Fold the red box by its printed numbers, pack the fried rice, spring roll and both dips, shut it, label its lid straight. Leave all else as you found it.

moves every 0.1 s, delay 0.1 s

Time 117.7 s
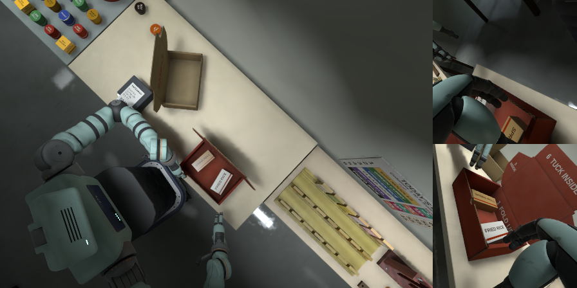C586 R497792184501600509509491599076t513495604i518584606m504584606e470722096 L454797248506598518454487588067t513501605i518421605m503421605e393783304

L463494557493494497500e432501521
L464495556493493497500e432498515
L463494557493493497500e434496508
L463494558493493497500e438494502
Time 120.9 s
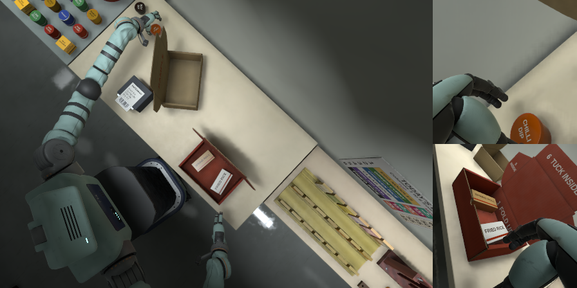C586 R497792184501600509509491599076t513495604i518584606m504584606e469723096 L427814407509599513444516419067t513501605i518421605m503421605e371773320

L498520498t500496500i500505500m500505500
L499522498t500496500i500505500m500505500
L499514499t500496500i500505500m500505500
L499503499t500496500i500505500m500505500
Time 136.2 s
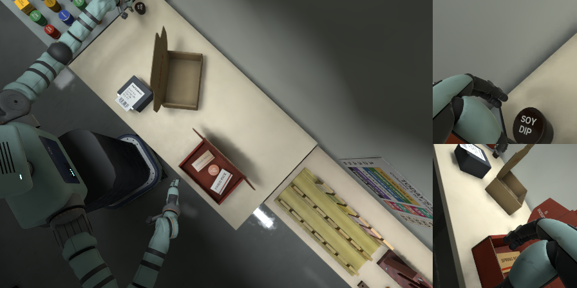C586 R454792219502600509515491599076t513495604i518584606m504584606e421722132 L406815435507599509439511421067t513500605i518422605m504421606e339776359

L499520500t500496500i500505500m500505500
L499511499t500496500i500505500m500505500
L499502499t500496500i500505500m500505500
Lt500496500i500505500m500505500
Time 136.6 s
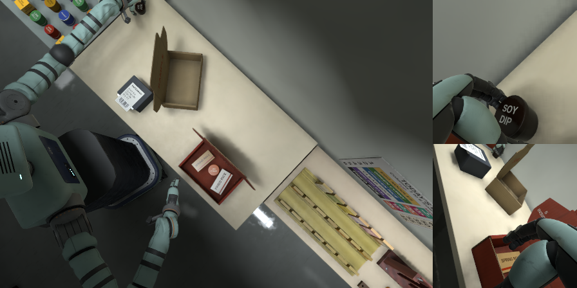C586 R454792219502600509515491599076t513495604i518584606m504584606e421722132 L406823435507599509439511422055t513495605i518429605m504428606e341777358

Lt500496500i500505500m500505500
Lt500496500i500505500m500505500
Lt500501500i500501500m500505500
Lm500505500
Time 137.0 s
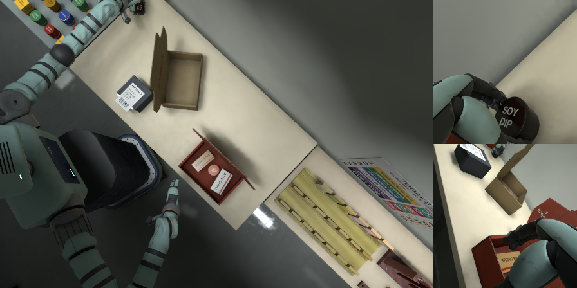C586 R454792219502600509515491599076t513495604i518584606m504584606e421722132 L406823435507599509439511422046t513492605i518433605m504434606e341777358

Li500499500m500506500
Lm500506500
Lt500497500i500502500m500501500
Lt500492500i500505500m500500499
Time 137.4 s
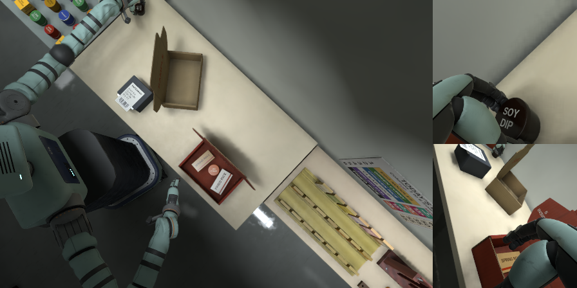C586 R454792219502600509515491599076t513495604i518584606m504584606e421722132 L406823435507599509439511422046t513494605i518433605m504439606e341777358

Lt500487499i500507499m500501498
L499498499i500506499m500503498
Lt500488499i500508499m500505499
Lm500506499
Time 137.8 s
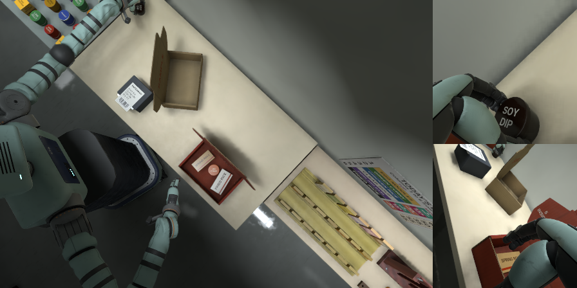C586 R454792219502600509515491599076t513495604i518584606m504584606e421722132 L406823435507599509439511422042t513491605i518435605m504438605e340777358

hold
hold
L499480499t500492499i500505499m500504499
L499463496
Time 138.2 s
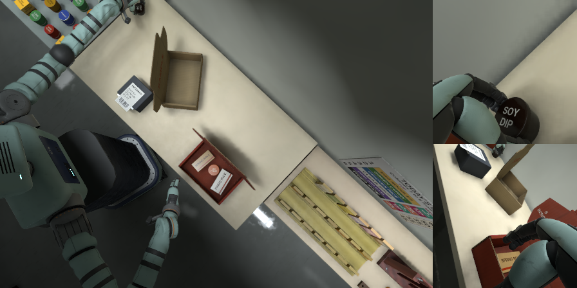C586 R454792219502600509515491599076t513495604i518584606m504584606e421722132 L406823435507599509439511422041t513491605i518436605m504439605e340777358

L496458480500503500500
L493461462499507500500t501490499
L492470449499510501500t501489499i499506499
L491478442499511501500t501488499i499507499
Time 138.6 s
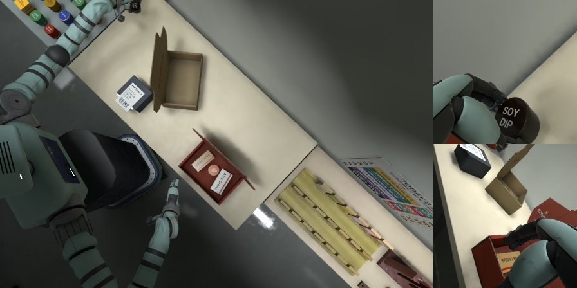C586 R454792219502600509515491599076t513495604i518584606m504584606e421722132 L405807427507599508435511425042t513492604i518436605m504439605e333781357

L491483438498511501500
L491484438498512501500
L491484438498513501500
L492484438498513501500
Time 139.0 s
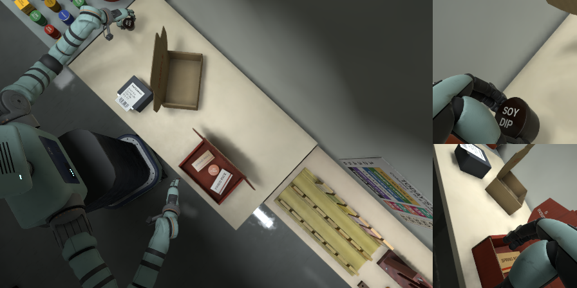C586 R454792219502600509515491599076t513495604i518584606m504584606e421722132 L400798397507600507422510438041t513491604i517436605m504439605e319790351

L495486437498515501500
L497488437498519502500
L500491437498522502500
L504494436498525502500e501501499
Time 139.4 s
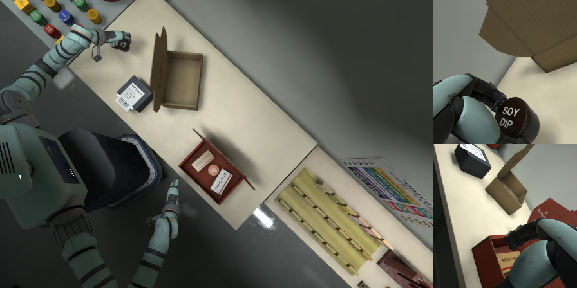C586 R454792219502600509515491599076t513495604i518584606m504584606e421722132 L398793373507600505411508455041t513491604i517436605m504439605e315792350

L506496436498527502500e507502499
L506496436498527501500e511500501
L506495436498527501500e516499501
L505495440499525502500e520499501
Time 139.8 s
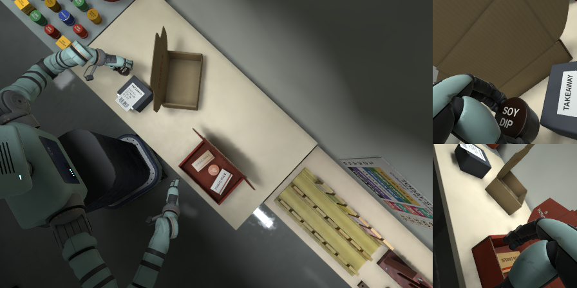C586 R454792219502600509515491599076t513495604i518584606m504584606e421722132 L400791346505600502400505492041t513491604i517436605m504439605e316792350

L503497462499516501500
hold
L499499498498502500500t500490499i500506499
Lt500492500i500505500m500503500
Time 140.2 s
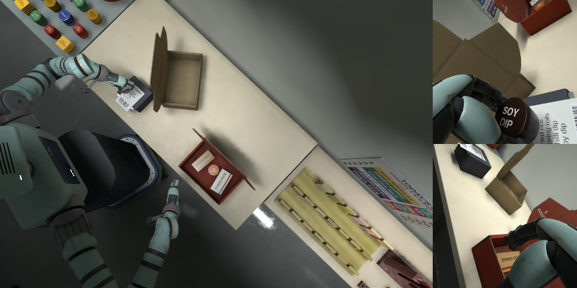C586 R454792219502600509515491599076t513495604i518584606m504584606e421722132 L402790329504600500401504516041t513491604i517436605m504439605e322792350

hold
hold
B499495501
B498487504
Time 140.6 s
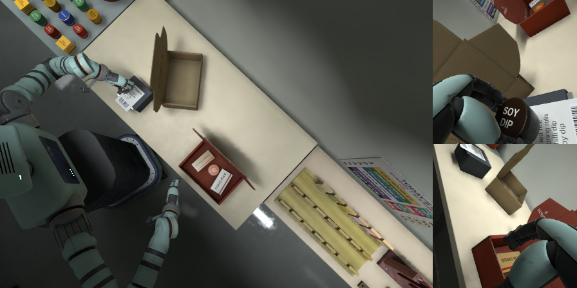C586 R454792219502600509515491599076t513495604i518584606m504584606e421722132 L402790329504600499401504516042t513492605i518436606m503439606e322792350

B498478507
B497470510
L502497496 B496461512
B495454515
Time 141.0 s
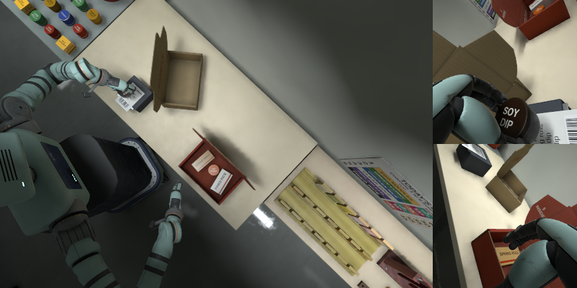C586 R459792213501600509512491599076t513495604i518584606m504584606e430722123 L404790321504600499401504514042t513492605i518436606m503439606e325792337

B494448517
B494442518
B494438519
B493435521
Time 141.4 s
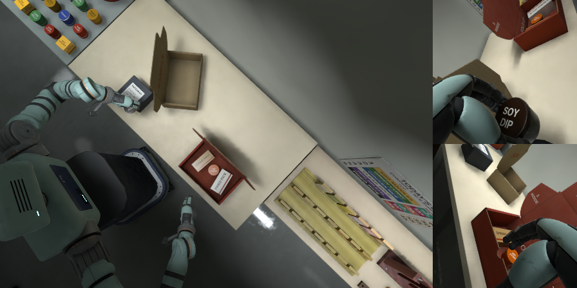C586 R470792197501600509507491599076t513495604i518584606m504584606e447722106 L410790303504600499400504508042t513492605i518436606m503439606e330792314

B493433521
B493431522
B493432522
B493434521
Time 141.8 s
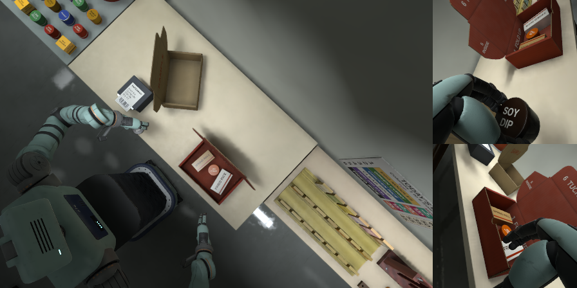C586 R486792179500600509500491600076t513495604i518584606m504584606e469722086 L419790280504600500400504502042t513492605i518436606m503439606e338792286

B494437520
B494440519
B494445517
B495452515
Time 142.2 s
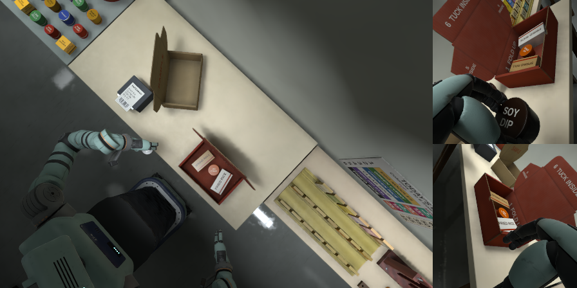C586 R500792165500600509495491599076t513495604i518584606m504584606e485722074 L427790262504600500400504496042t513492605i518436606m503439606e345792267

B496459513
B496467511
B497475508
B498484505
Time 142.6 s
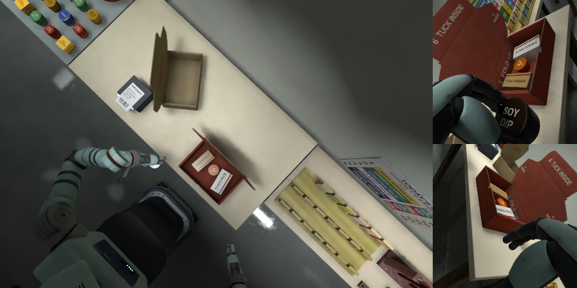C586 R511793155499600509491491599076t513495604i518584606m504584606e500722063 L435790249504600500400504492042t513492605i518436606m503439606e351792251

B499493502
hold
hold
L520503493500507499500
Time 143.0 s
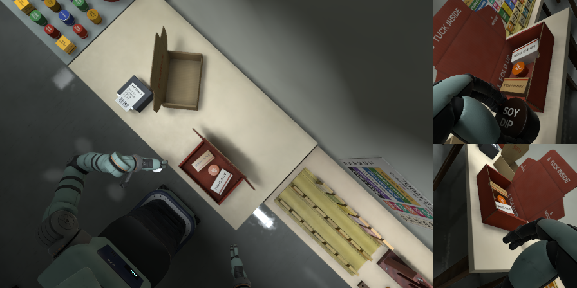C586 R513792153499600509490491599076t513495604i518584606m504584606e503722061 L436790246504600500400504491042t513492605i518436606m503439606e353792247

L543506485500514498500e542508496
L551507483500516498500e547509492
L550508483500516497500t500489499i499506499m500504499e545506490
L549508484500516497500t500488499i499507499e544503489
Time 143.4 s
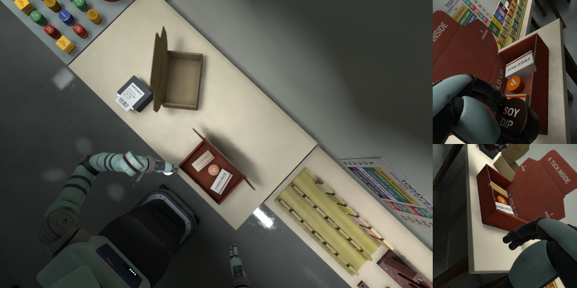C586 R514792153499600509490491599076t513495604i518584606m504584606e503722061 L453793241506600499401506511042t513492605i518436606m503439606e372794244

L548507485500516497500t500487499e544500488
L548507485500516497500e543497488
L545507485500515497500e539494488
L528504490500509497500
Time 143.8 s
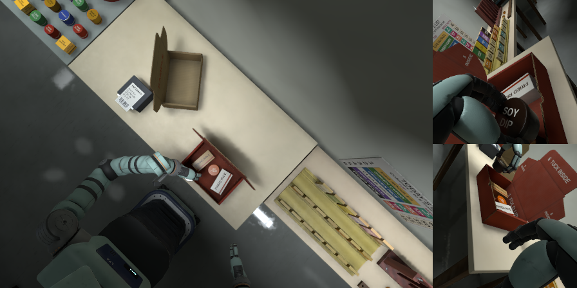C586 R513792153499600509490491599076t513495604i518584606m504584606e503722061 L472797235508600497405509531041t512491605i517436605m503439606e386794241

L508500496500503498500
Lt500490499i500506499
Lt500492499i500505499m501503499
L499499500
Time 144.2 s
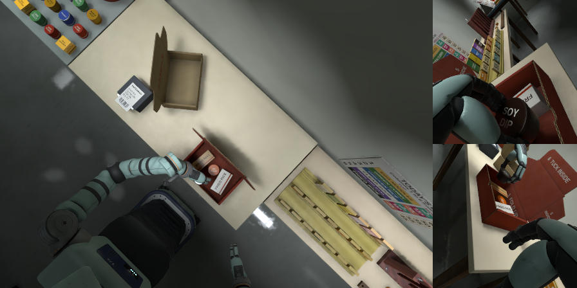C586 R513792153499600509490491599076t513495604i518584606m504584606e503722061 L480798232510599496409511539041t512491605i517436605m503439606e392793239

hold
L502502499500505500500
L506507498500513500500
L508516498500515500500
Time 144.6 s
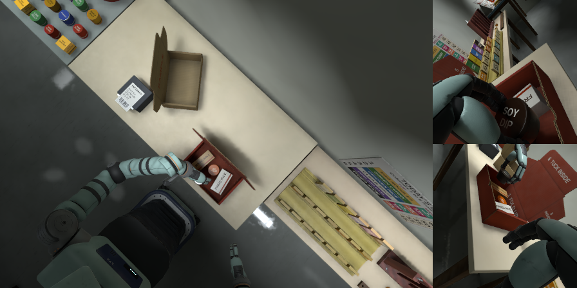C586 R514792153499600509490491599076t513495604i518584606m504584606e503722061 L481800232509599495411511544042t512492604i517436605m504439606e394792239

L506525498500511500500t501490500
L503533498500507500500t501489499i500506499m500504499
L500538499t501487499i500507499
L499535500e493507495
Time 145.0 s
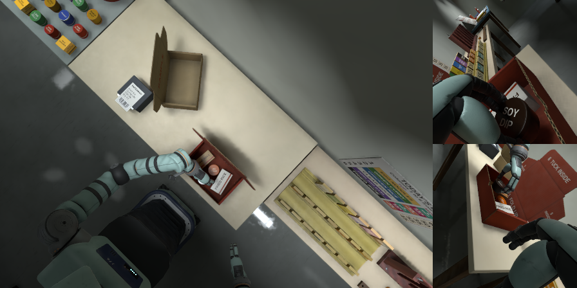C586 R514792153499600509490491599076t513495604i518584606m504584606e503722061 L484813231508599494419510557041t513492604i517436605m504439606e395794235

L498524500
L498513501
Lt500490499i500506499
Lt500492500i500505500m500503499
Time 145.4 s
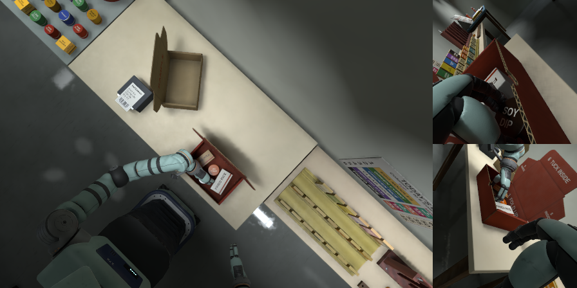C586 R513792153499600509490491599076t513495604i518584606m504584606e503722061 L484822231508599494419510557041t513491604i517436605m504439606e393795234

L499498499
hold
Re500507498
Re499521492
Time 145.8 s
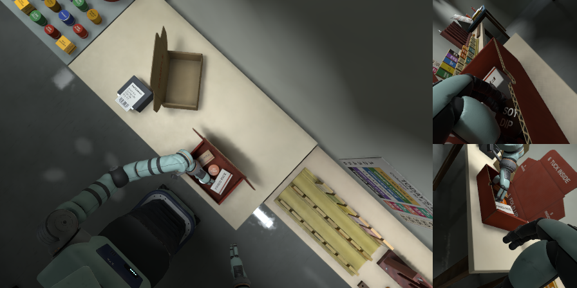C586 R513792153499600509490491599076t513495604i518584606m504584606e503723060 L484823231508599494419510557042t513492605i518436606m504439605e393796234

Re498534490
Re497541490
Re495547492
Re494549496
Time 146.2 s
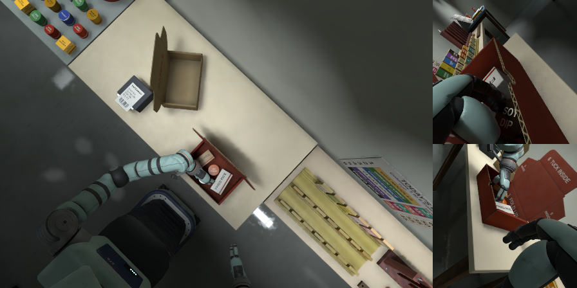C586 R514792153499600509490491599076t513495604i518584606m504584606e501741056 L484822231508599494419510557042t513492605i518436606m504439605e393795234

Re495540500
hold
hold
hold
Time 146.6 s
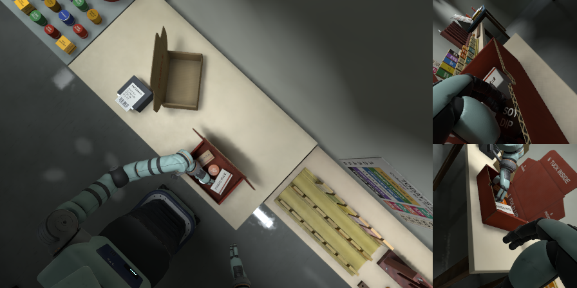C586 R513792153499600509490491599076t513495604i518584606m504584606e500751055 L484823231508599494419510557042t513492605i518436606m504439605e393796234

Li499504499
L499499500t500496500i500502500m500501500
Lt500501500i500499500m500499500
L499498500
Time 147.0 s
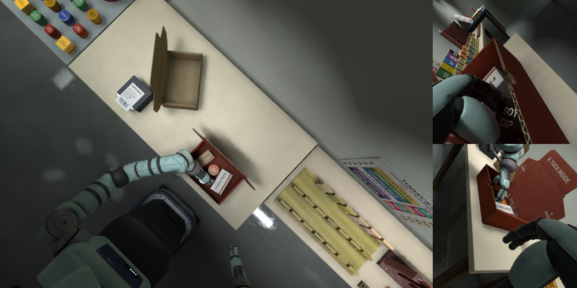C586 R513792153499600509490491599076t513495604i518584606m504584606e500751055 L484823231508599494419510557043t513492605i518436606m504439606e393796234

Lt500502500i500498500m500498500
L499497500t500502500i500498500m500497500
Lt500504500i500496500m500496500
L498495500t500508500i500489500m500484500
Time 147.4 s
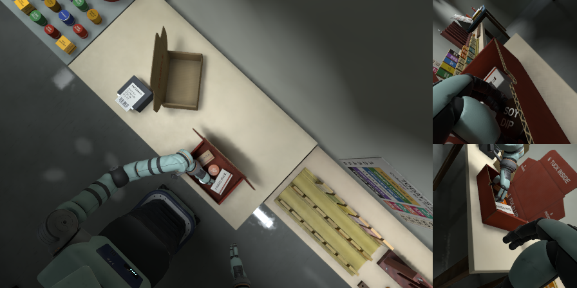C586 R513792153499600509490491599076t513495604i518584606m504584606e500751055 L484822231508599494419510557048t513495605i518433606m504436606e393795234

L498481500t500512500i500485500m500477499
L499466500t500512499i500486499m500476497
L499460500t500506499i500492499m500485497
R499497504500498499500 L498459501t500501500m500498500
